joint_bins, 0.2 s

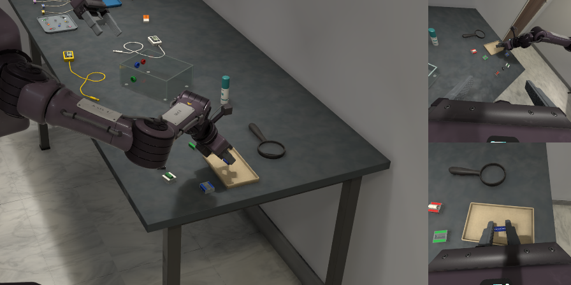R joints 68 53 -85 92 -43 -33 -67, 634 -248 49, 60 0 -80, 0 -100 0, 23. L joints 64 71 -44 113 -65 29 -85, 485 158 309, 20 -78 -60, -77 -50 39, 110. Torso joints 710. Camera -399 -1550 1172, 51 67 -54, 81 -58 4

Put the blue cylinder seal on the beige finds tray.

128 128 128 128 128 128 128 42 128 128 128 128 128 128 128 255 128
